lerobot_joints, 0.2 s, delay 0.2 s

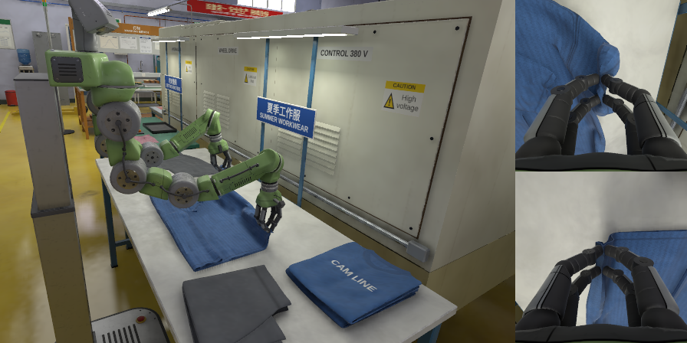R joints 14 4 51 57 125 143 -70, 547 -307 80, 4 0 -100, -100 -2 -4, 0, tips 19 -3 147, 18 11 147, -18 9 148, -18 -7 148. L joints -4 2 55 68 123 144 -60, 579 161 151, 24 -1 -97, 96 -12 24, 0, tips 18 7 147, 18 -9 147, -18 -6 147, -18 10 147. Torso joints 695. Base. Camera -61 -1199 667, 50 80 -33, 86 -51 5
{"right_j1.pos": 13.7, "right_j2.pos": 4.0, "right_j3.pos": 51.4, "right_j4.pos": 57.2, "right_j5.pos": 125.1, "right_j6.pos": 142.5, "right_j7.pos": -70.2, "right_grip.pos": 0, "right_thumb_x.pos": 18.6, "right_thumb_y.pos": -3.2, "right_thumb_z.pos": 147.0, "right_index_x.pos": 18.4, "right_index_y.pos": 11.4, "right_index_z.pos": 147.4, "right_middle_x.pos": -18.4, "right_middle_y.pos": 8.7, "right_middle_z.pos": 147.7, "right_ring_x.pos": -18.4, "right_ring_y.pos": -7.3, "right_ring_z.pos": 148.1, "left_j1.pos": -4.4, "left_j2.pos": 1.7, "left_j3.pos": 55.0, "left_j4.pos": 68.2, "left_j5.pos": 122.7, "left_j6.pos": 143.8, "left_j7.pos": -59.8, "left_grip.pos": 0, "left_thumb_x.pos": 17.7, "left_thumb_y.pos": 6.8, "left_thumb_z.pos": 147.0, "left_index_x.pos": 18.4, "left_index_y.pos": -9.2, "left_index_z.pos": 147.5, "left_middle_x.pos": -18.4, "left_middle_y.pos": -6.4, "left_middle_z.pos": 147.4, "left_ring_x.pos": -18.4, "left_ring_y.pos": 9.6, "left_ring_z.pos": 147.4, "t1.pos": 695.4, "forward.pos": 0.0, "left.pos": 0.0, "turn_left.pos": 0.0}

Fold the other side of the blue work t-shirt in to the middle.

{"right_j1.pos": 14.5, "right_j2.pos": -1.4, "right_j3.pos": 55.6, "right_j4.pos": 60.0, "right_j5.pos": 123.4, "right_j6.pos": 144.9, "right_j7.pos": -72.7, "right_grip.pos": 0, "right_thumb_x.pos": 18.4, "right_thumb_y.pos": 24.6, "right_thumb_z.pos": 128.9, "right_index_x.pos": 18.4, "right_index_y.pos": -28.6, "right_index_z.pos": 121.1, "right_middle_x.pos": -18.4, "right_middle_y.pos": -30.4, "right_middle_z.pos": 120.7, "right_ring_x.pos": -18.4, "right_ring_y.pos": 32.8, "right_ring_z.pos": 119.1, "left_j1.pos": -5.8, "left_j2.pos": -11.4, "left_j3.pos": 59.8, "left_j4.pos": 81.2, "left_j5.pos": 118.3, "left_j6.pos": 146.8, "left_j7.pos": -52.8, "left_grip.pos": 0, "left_thumb_x.pos": 18.2, "left_thumb_y.pos": -21.4, "left_thumb_z.pos": 129.2, "left_index_x.pos": 18.4, "left_index_y.pos": 30.9, "left_index_z.pos": 119.7, "left_middle_x.pos": -18.4, "left_middle_y.pos": 33.4, "left_middle_z.pos": 118.9, "left_ring_x.pos": -18.4, "left_ring_y.pos": -29.4, "left_ring_z.pos": 120.6, "t1.pos": 695.4, "forward.pos": 0.1, "left.pos": 0.0, "turn_left.pos": 0.0}
